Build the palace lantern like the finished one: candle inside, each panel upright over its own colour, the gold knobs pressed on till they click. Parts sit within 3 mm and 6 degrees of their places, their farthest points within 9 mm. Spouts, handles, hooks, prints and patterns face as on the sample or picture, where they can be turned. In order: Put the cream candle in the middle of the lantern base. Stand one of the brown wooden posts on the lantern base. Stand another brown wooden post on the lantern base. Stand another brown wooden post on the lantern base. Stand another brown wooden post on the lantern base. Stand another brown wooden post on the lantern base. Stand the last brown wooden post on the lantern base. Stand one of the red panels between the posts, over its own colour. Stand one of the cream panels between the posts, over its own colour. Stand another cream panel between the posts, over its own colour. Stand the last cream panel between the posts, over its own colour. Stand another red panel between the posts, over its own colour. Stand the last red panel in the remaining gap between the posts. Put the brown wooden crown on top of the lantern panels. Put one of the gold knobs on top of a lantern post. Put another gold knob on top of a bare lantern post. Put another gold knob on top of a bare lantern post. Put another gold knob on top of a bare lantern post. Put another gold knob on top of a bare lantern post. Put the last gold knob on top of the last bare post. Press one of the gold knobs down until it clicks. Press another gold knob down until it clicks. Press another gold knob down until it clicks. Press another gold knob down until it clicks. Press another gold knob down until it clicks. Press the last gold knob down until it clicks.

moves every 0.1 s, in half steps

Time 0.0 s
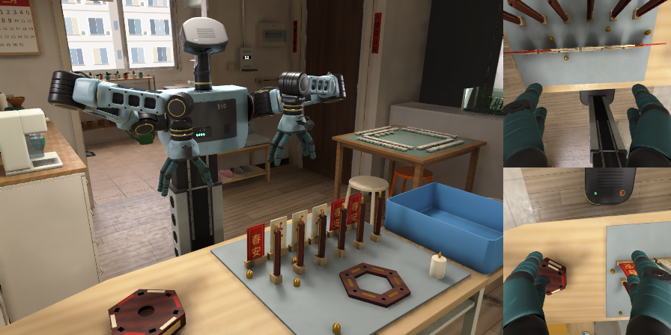C519 R454594485500600500588500548112t519434631i519566631m481566631r481434631e379530495 L531584516500600500412500452112t519566631i519434631m481434631r481566631e572540580

R500498503 L500500503
B500501504
B501504513
R500500503 L500498503 B502508525
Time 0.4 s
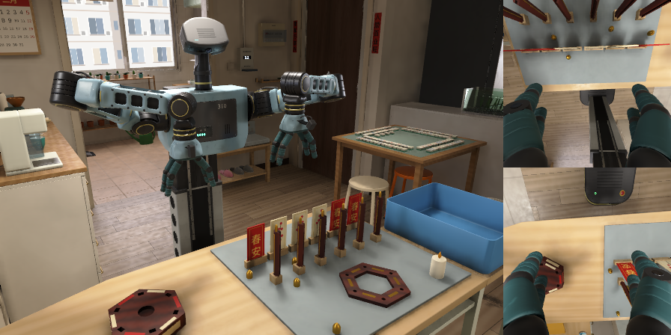C519 R457594485500600500586500551112t519434631i519566631m481566631r481434631e381529494 L534584518500600500414500450112t519566631i519434631m481434631r481566631e573540582

B503511538
L506500505 B504514549
B505517559
B505520566
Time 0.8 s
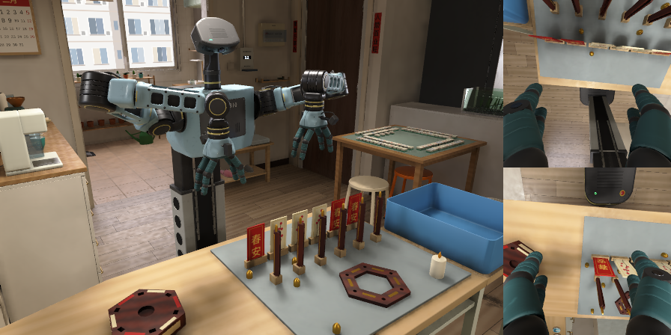C519 R482594489500600500577500564112t519434631i519566631m481566631r481434631e402529487 L552584534500600500423500436112t519566631i519434631m481434631r481566631e579540601

B505522571
B505523574
B505522575
B504522574
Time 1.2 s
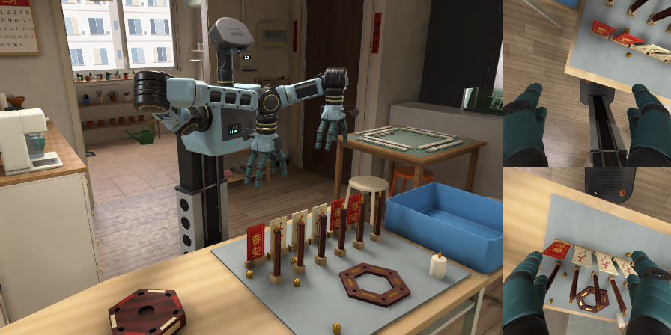C519 R515594502499600500561500579112t519434631i519566631m481566631r481434631e437530482 L573584562500600500439500421112t519566631i519434631m481434631r481566631e584540633

B504521570
B505519564
B504516556
B503514547
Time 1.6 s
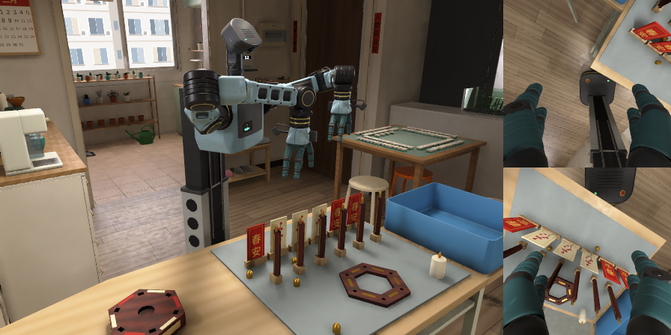C519 R539594519499600500545500589112t519434631i519566631m481566631r481434631e468530484 L585584588500600500455500411112t519566631i519434631m481434631r481566631e582540661

B503511536
B502507523
B501503510
B502501507
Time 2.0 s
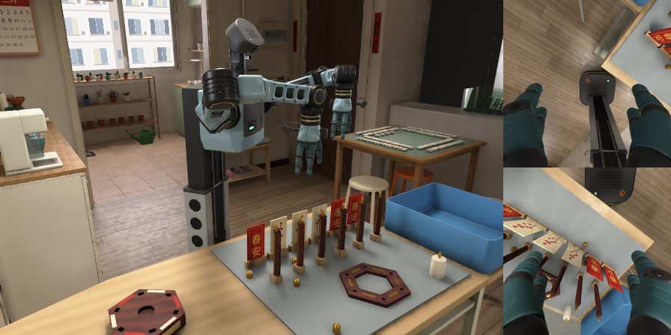C519 R546594525499600500539500592112t519434631i519566631m481566631r481434631e479530486 L587584597500600500461500408112t519566631i519434631m481434631r481566631e579540672

B505501515
B509502528
B513504540
B516505551
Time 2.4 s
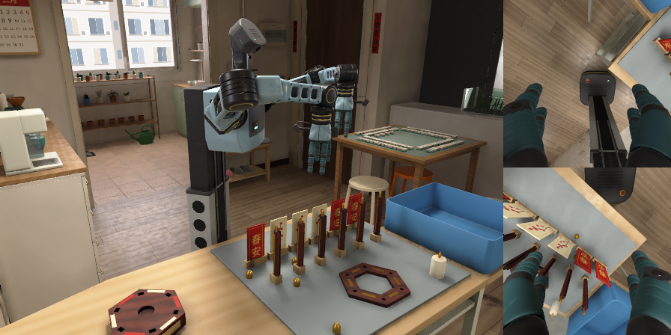C519 R558594531500600500530500595112t519434631i519566631m481566631r481434631e493530487 L592584606500600500470500405112t519566631i519434631m481434631r481566631e578540679

B519506561
B521507568
B523508572
B523508574
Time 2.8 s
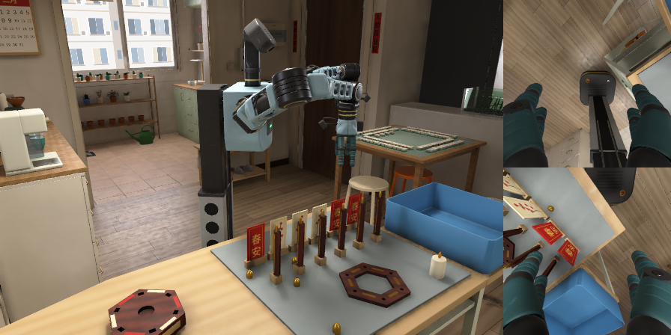C519 R582594549500600500510500600112t519434631i519566631m481566631r481434631e527530492 L600584631500600500490500400112t519566631i519434631m481434631r481566631e571540698

B523508574
B523508572
B522508568
B519507562
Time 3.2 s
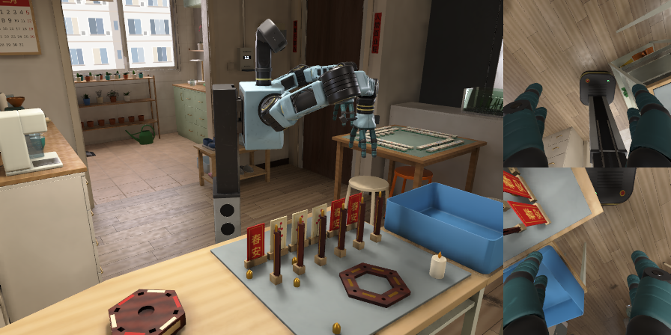C519 R603594574499600500488500599112t519434631i519566631m481566631r481434631e562530506 L603584657500600500512500401112t519566631i519434631m481434631r481566631e560540717

B516505553
B513504542
B510503531
B506502518
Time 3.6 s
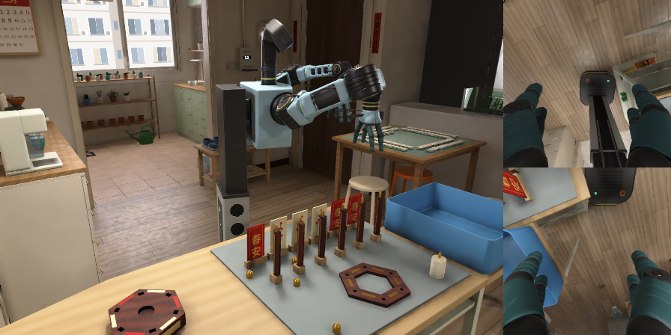C519 R612594589500600500476500597112t519434631i519566631m481566631r481434631e581530518 L602584672500600500524500403112t519566631i519434631m481434631r481566631e551540727

B502500507
hold
hold
hold
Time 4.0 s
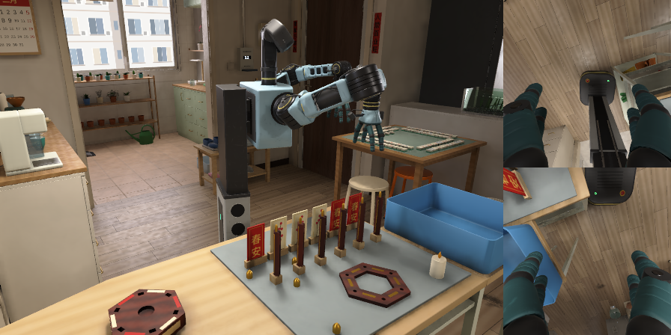C519 R612594589500600500476500597112t519434631i519566631m481566631r481434631e583530519 L601584672500600500524500403112t519566631i519434631m481434631r481566631e550540728

hold
hold
hold
hold
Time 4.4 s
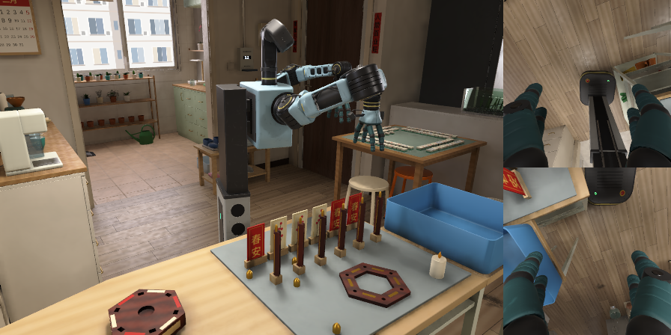C519 R612594589500600500476500597112t519434631i519566631m481566631r481434631e583530519 L602584672500600500524500403112t519566631i519434631m481434631r481566631e550540727

R500506469t500502500i500498500m500498500r500502500
R504516433t500512500i500488500m500488500r500512500
R509526393e452572423
R513532364t500511500i500489500m500489500r500511500e434602410
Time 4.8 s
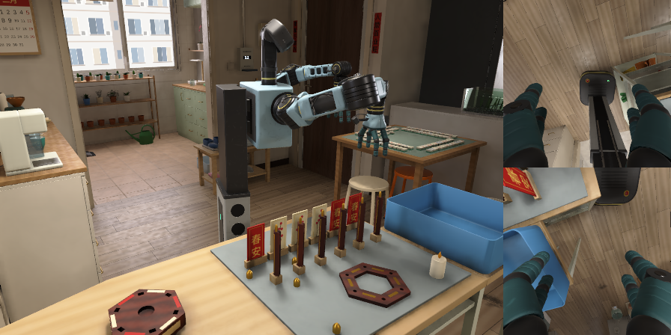C519 R614597577500600501476499597095t519445631i519556632m481556632r481444632e578536511 L602584672500600500524500403112t519566631i519434631m481434631r481566631e550540728

R514538344t500511499i500490499m500490499r500510499
R516540335t500511500i500489500m500489500r500511500
R516540335t500511500i500489500m500489500r500511500
R515540337t500512500i500488500m500488500r500512500
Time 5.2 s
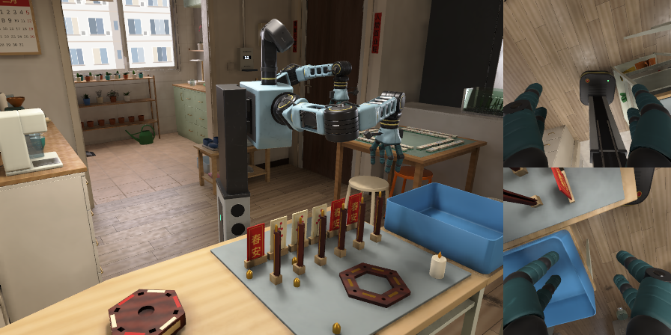C519 R617604548500600502476498597071t519457631i519544631m481544631r481456631e562555498 L602584672500600500524500403112t519566631i519434631m481434631r481566631e550540728

R515540337t500512500i500489500m500489500r500511500
R513538336t500510500i500489500m500489500r500511500
R514540334t500505500i500495500m500495500r500505500
R514540334t500503500i500495500m500495500r500505500
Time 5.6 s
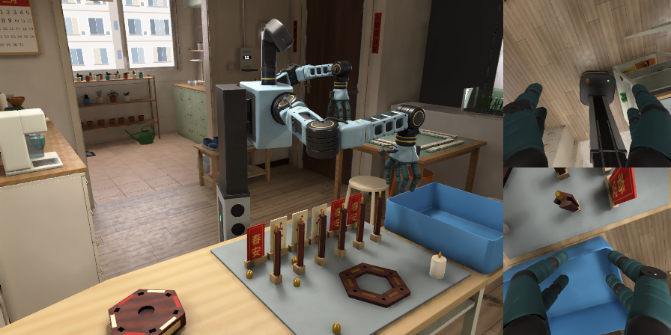C519 R620611519499600502476498597050t519468631i519534631m481534631r481466631e549565494 L602584672500600500524500403112t519566631i519434631m481434631r481566631e550540727

R516538335t500505499i500493499m500493499r500507499e476518498
R515538337t500516496i500476494m500476494r500524494
R515538337t500506499i500491498m500491498r500509498
R515538337t500496501i500503501m500503501r500497501
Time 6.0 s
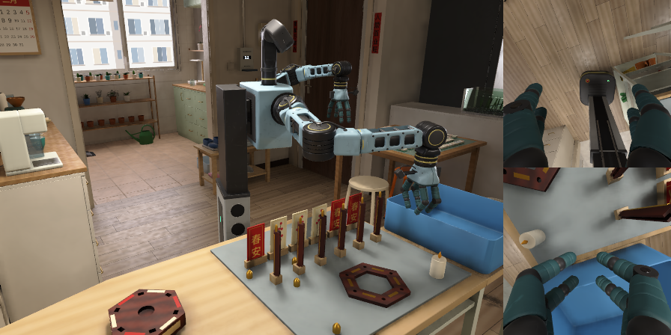C519 R623619490499600502476498597026t519478629i519520629m481520629r481480629e546566494 L602584672500600500524500403112t519566631i519434631m481434631r481566631e550541727

R515540337
R514544344i500509502m500509502r500491502
R512550374
R508552410495502496500
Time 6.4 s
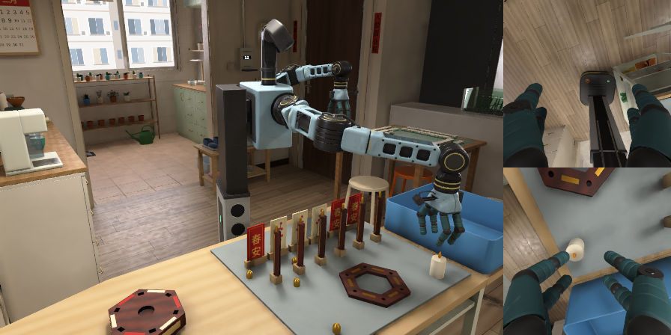C519 R625628465499600502476498597044t519470631i519530631m481530631r481470631e556561495 L602584672500600500524500403112t519566631i519434631m481434631r481566631e550541727

R506536450
hold
R500502494
hold
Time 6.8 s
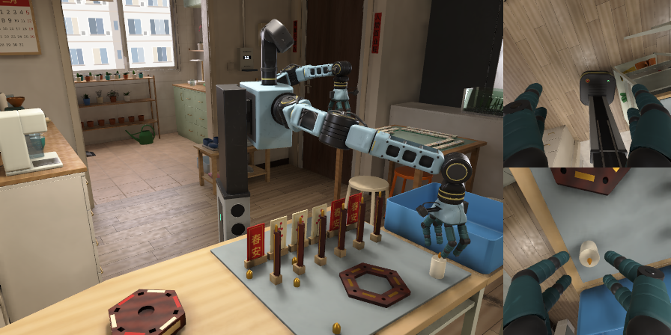C519 R626631461500600501477499597045t519470631i519530631m481530631r481470631e560560497 L602584672500600500524500403112t519566631i519434631m481434631r481566631e550541728

hold
hold
hold
R497496503
R496494505
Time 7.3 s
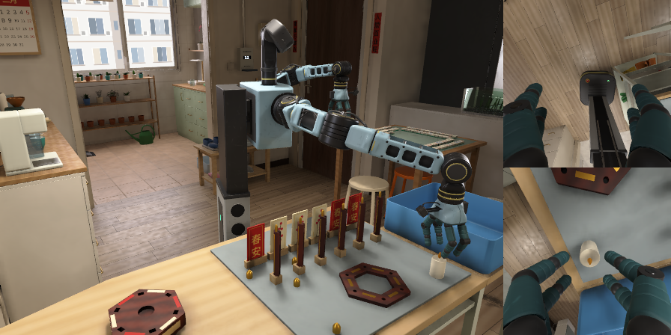C519 R626631461500600500477500597045t519470631i519530631m481530631r481470631e560560497 L602584672500600500524500403112t519566631i519434631m481434631r481566631e550541727

hold
hold
R496498502
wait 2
R497514503
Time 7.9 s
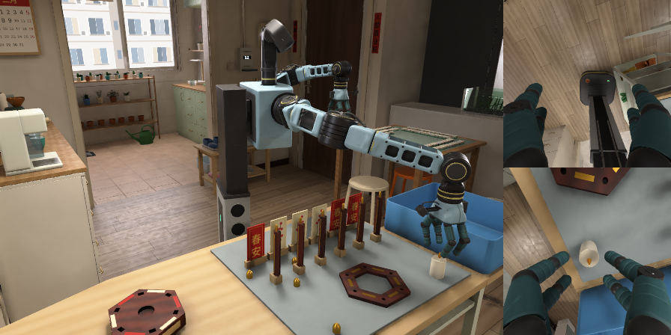C519 R626631461500600500477500597045t519470631i519530631m481530631r481470631e560560497 L602584672500600500524500403112t519566631i519434631m481434631r481566631e550541727

R498530506
R498546506
R498550506
R497544503497498500500
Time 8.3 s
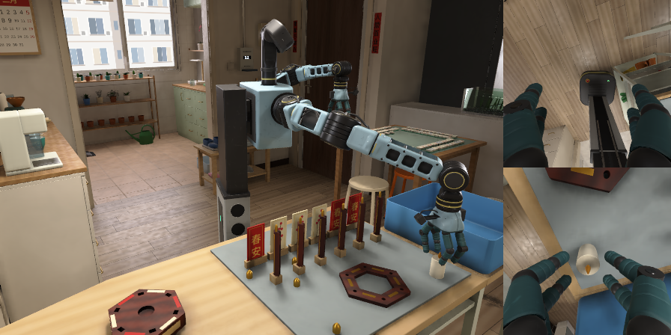C519 R626638462500600500477500597045t519470631i519530631m481530631r481470631e562560498 L602584672500600500524500403112t519566631i519434631m481434631r481566631e550541727

R497534503
hold
R496506502
hold
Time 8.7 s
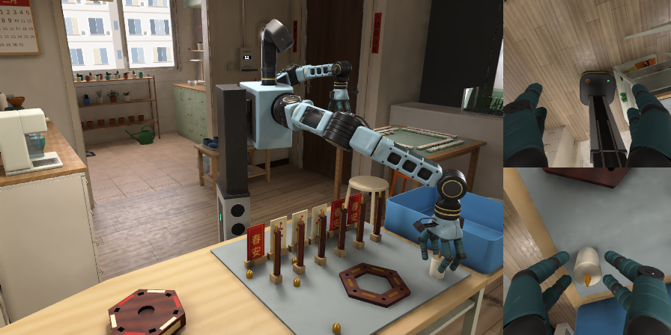C519 R626643462500600499476501597045t519470631i519530631m481530631r481470631e564560499 L602584672500600500524500403112t519566631i519434631m481434631r481566631e550541727

hold
hold
R497498503t500505500i500495500m500495500r500505500
R497500503
Rt500505500i500495500m500495500r500505500
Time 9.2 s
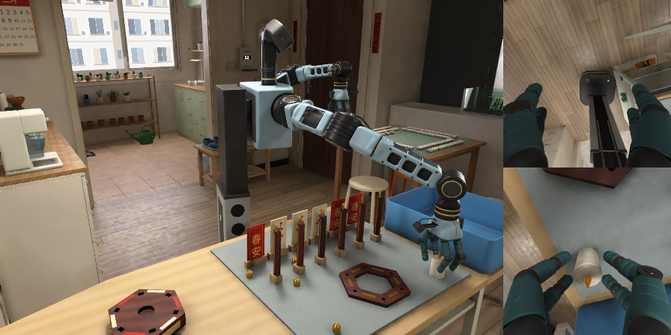C519 R626643462500600499476501597039t519473631i519528631m481528631r481472631e564560499 L602584672500600500524500403112t519566631i519434631m481434631r481566631e550541727

Rt500505500i500495500m500495500r500505500
Rt500505500i500495500m500495500r500505500
Rt500505500i500495500m500495500r500505500
Rt500505500i500495500m500495500r500505500
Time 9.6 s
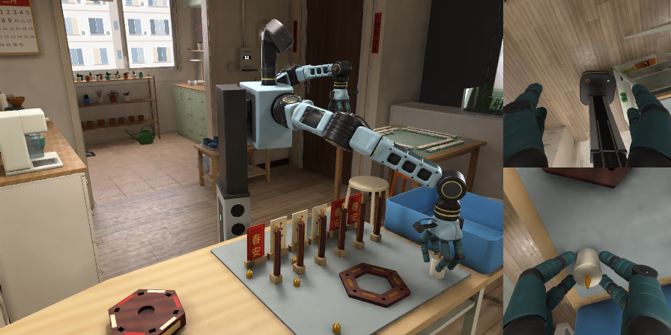C519 R626643462500600499476501597028t519478631i519522631m481522631r481478631e564560499 L602584672500600500524500403112t519566631i519434631m481434631r481566631e550541727

Rt500505500i500495500m500495500r500505500
Rt500505500i500495500m500495500r500505500
Rt500505500i500495500m500495500r500505500
Rt500505500i500495500m500495500r500505500
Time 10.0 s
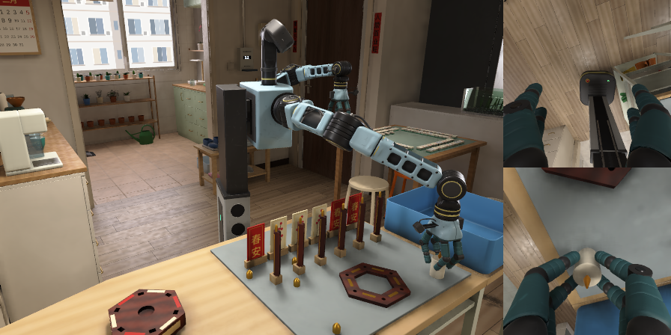C519 R626643462500600499476501597017t519484631i519517631m481517631r481483631e564560499 L602584672500600500524500403112t519566631i519434631m481434631r481566631e550541727

R497492503t500501500i500495500m500499500r500506500
R497466503t500503498i500496498m500495498r500505498
R496442502t500507497i500490496m500489496r500510496
R497446500t500511496i500484493m500482493r500515493
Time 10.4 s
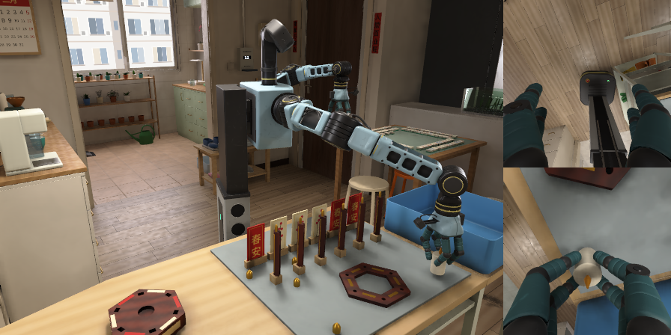C519 R626639462500600499476501597014t519486631i519515631m481516631r481485631e562560498 L602584672500600500524500403112t519566631i519434631m481434631r481566631e550541727

R496468502t500510496i500484493m500483493r500516493
hold
hold
hold
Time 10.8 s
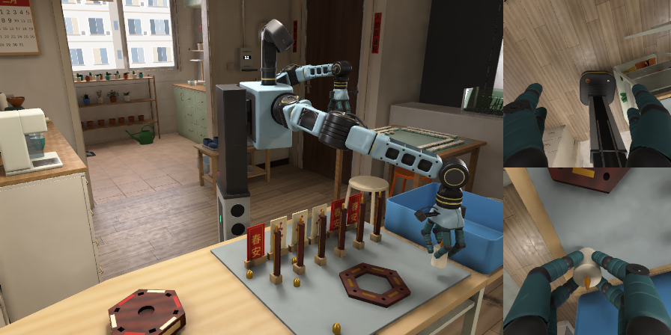C519 R626635462500600499476501597009t519488630i519513630m481515631r481485631e560560497 L602584672500600500524500403112t519566631i519434631m481434631r481566631e550541727

B499500499
B495499490
B487499474
R493498499501500498500 B478499458
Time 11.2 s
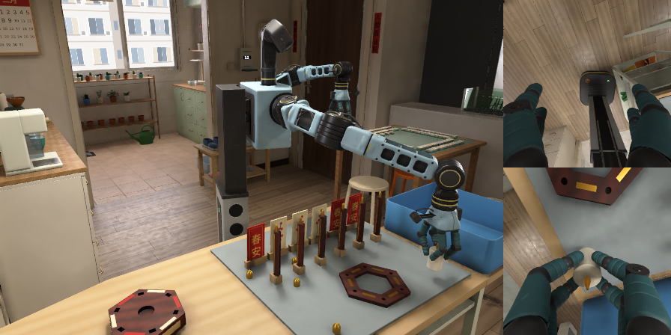C519 R619635457499600499479501598009t519488630i519513630m481515631r481485631e554560494 L602585668499600500521500402112t519566631i519434631m481434631r481566631e552540725

B471498445
B467498438
B466498438
B470498444
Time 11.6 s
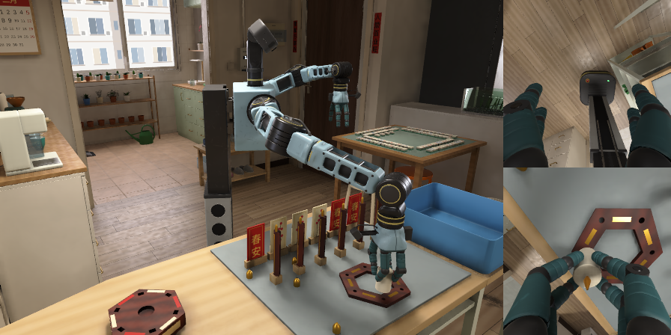C519 R574636435500600500497500600009t519488630i519513630m481515631r481485631e518560484 L595584645500600500503500400112t519566631i519434631m481434631r481566631e557540711

B476498455
B485499470
B493500486
B496497488
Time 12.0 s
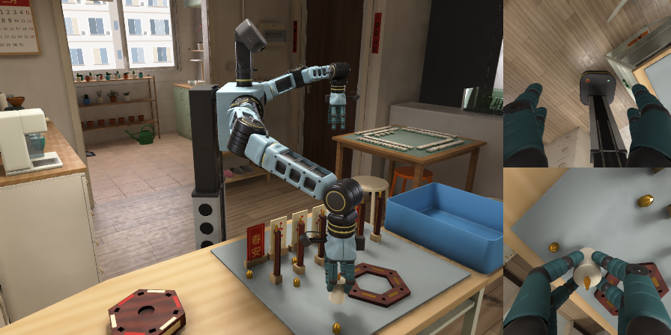C519 R549635427500600500507500600009t519488630i519513630m481515631r481485631e498560481 L591584634500600500493500400112t519566631i519434631m481434631r481566631e559541704

B491492476
B484487458
B479484445
B476482438
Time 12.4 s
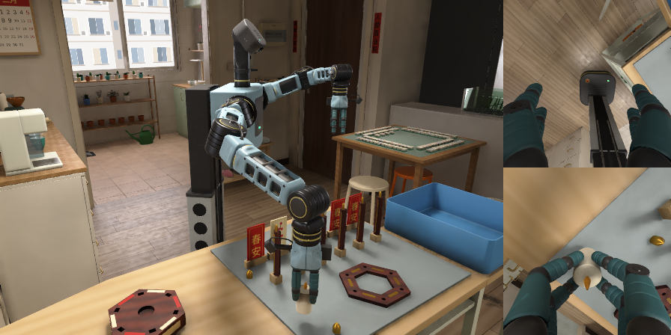C519 R522635417499600499518501598009t519488630i519513630m481515631r481485631e476560476 L588584618500600500482500402112t519566631i519434631m481434631r481566631e563540690

B475481437
B477483442
B482486453
B488491468
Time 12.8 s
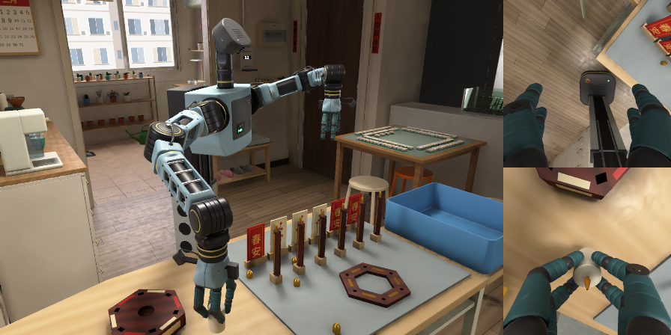C519 R476636406500600500535500594009t519488630i519513630m481515631r481485631e443560472 L575584592500600500465500406112t519566631i519434631m481434631r481566631e565541668

B495496486
hold
hold
hold
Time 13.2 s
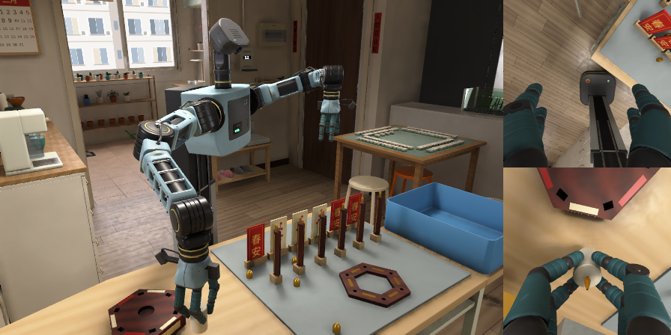C519 R471635405500600500537501593009t519488630i519513630m481515631r481485631e438560472 L575584590500600500463500407112t519566631i519434631m481434631r481566631e565541665

hold
hold
hold
hold
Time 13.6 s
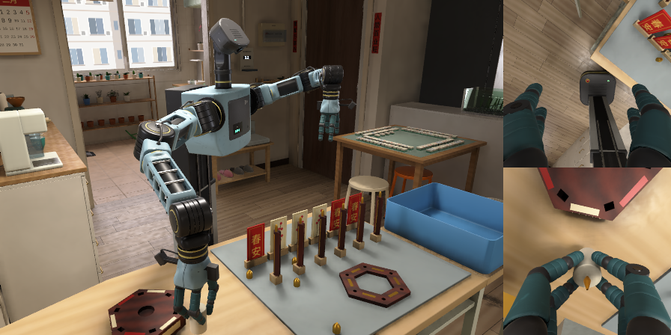C519 R470635405500600500537500593009t519488630i519513630m481515631r481485631e438560472 L574584589500600500462500407112t519566631i519434631m481434631r481566631e565540665

hold
hold
hold
hold
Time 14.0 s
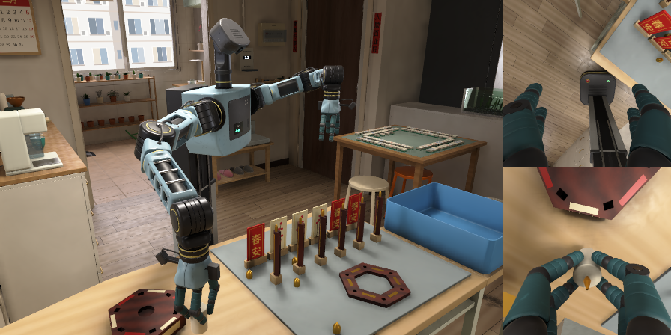C519 R471635405500600500537500593009t519488630i519513630m481515631r481485631e438560472 L575584590500600500463500407112t519566631i519434631m481434631r481566631e565541665

R474492515500490500500
R447486529500476500500
R416476544500456500500
R391472555500440500500
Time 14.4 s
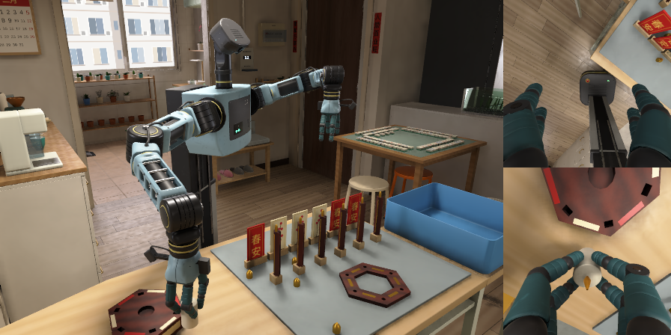C519 R463634409500600500525500597009t519488630i519513630m481515631r481485631e428563476 L575584589500600500462500407112t519566631i519434631m481434631r481566631e565541665

R376472560500430500500
R375480562500430500500
R395500553500442500500
R422518539502460501500
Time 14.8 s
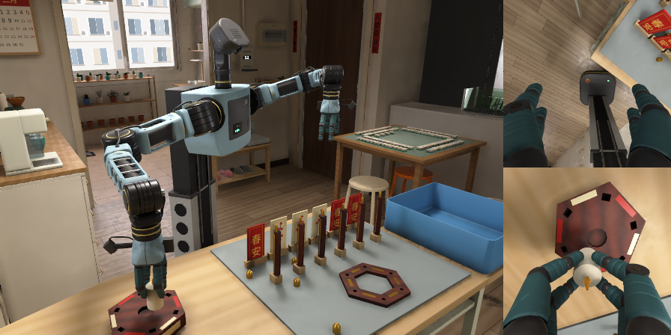C519 R442630419500600499485501599009t519488630i519513630m481515631r481485631e410568489 L574584590500600500463500407112t519566631i519434631m481434631r481566631e565541665

R457522524502478501500
hold
hold
hold
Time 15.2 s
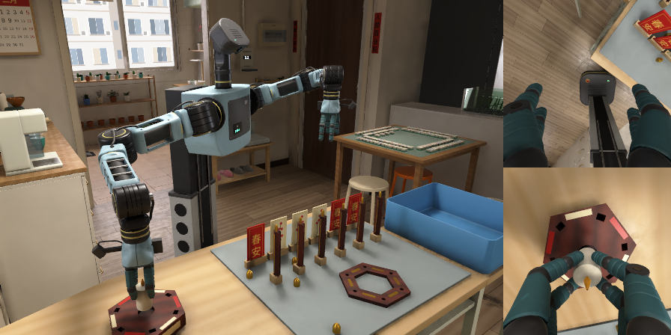C519 R437633421500600500475500597009t519488630i519513630m481515631r481485631e407568492 L574584589500600500462500407112t519566631i519434631m481434631r481566631e565541665

hold
R499502504
R500508506
R502512504
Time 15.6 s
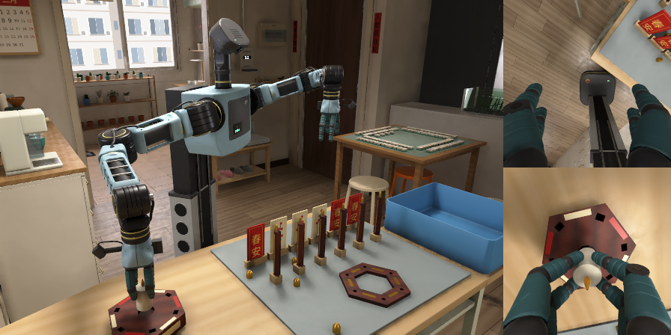C519 R437634422500600500476500597009t519488630i519513630m481515631r481485631e407568492 L574584590500600500463500407112t519566631i519434631m481434631r481566631e565541665

R502512504
R500512503
R497514503
R497516503
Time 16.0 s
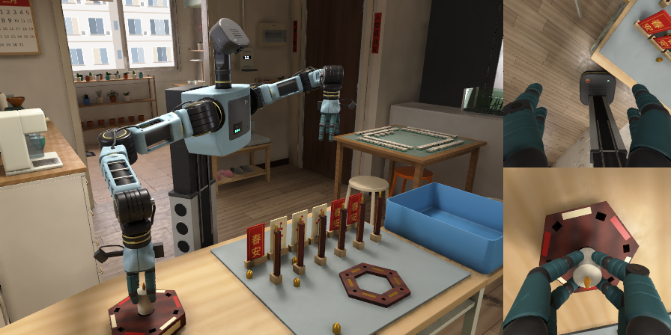C519 R437637422500600500476500597009t519488630i519513630m481515631r481485631e408568492 L574584589500600500462500407112t519566631i519434631m481434631r481566631e565541665

R499518502
hold
R500504503
hold
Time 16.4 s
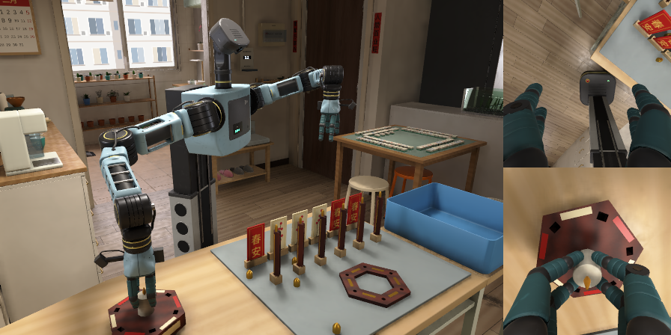C519 R437639422500600500476500597009t519488630i519513630m481515631r481485631e408569491 L574584589500600500463500407112t519566631i519434631m481434631r481566631e565541665

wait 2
Rt499505498i500489496m500487495r500513495
R499496502t499495500i500501499m500499498r500501498
Rt499483501i500514501m500513500r500487500
Rt499480501i500519501m500517500r500483500
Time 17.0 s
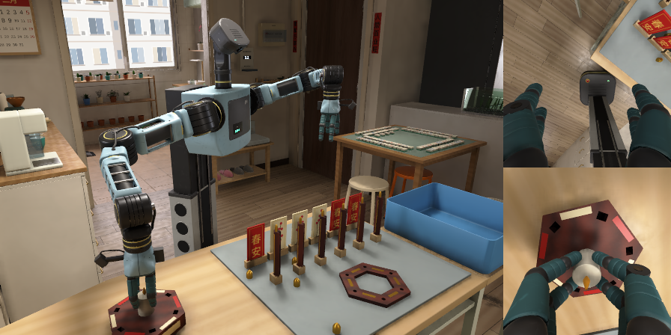C519 R437639422500600500476500597016t519483630i519516630m481517630r481483631e408568491 L574584589500600500463500407112t519566631i519434631m481434631r481566631e565541665

Rt500482501i500520501m500519501r500482500
Rt500492500i500511500m500510500r500490500
hold
R499494504t500505500i500495500m500495500r500505500
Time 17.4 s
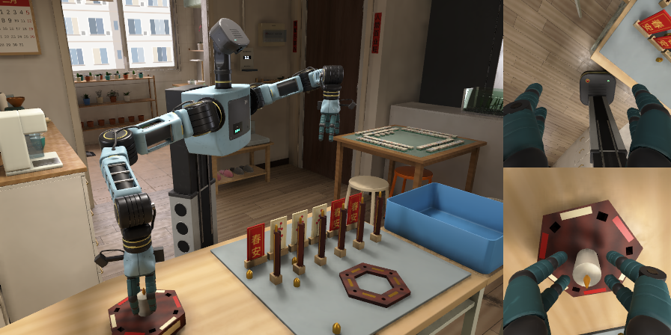C519 R437639422500600500476500597050t519467631i519533631m481533631r481467631e408568491 L574584589500600500463500407112t519566631i519434631m481434631r481566631e565541665

R499468504t500507500i500495500m500495500r500505500
R505438507500498500500t500505500i500495500m500495500r500505500e495494503
R537416524500482500500t500505500i500495500m500495500r500505500e492492506
R573412543500464500500t500504500i500495500m500495500r500505500e496490502
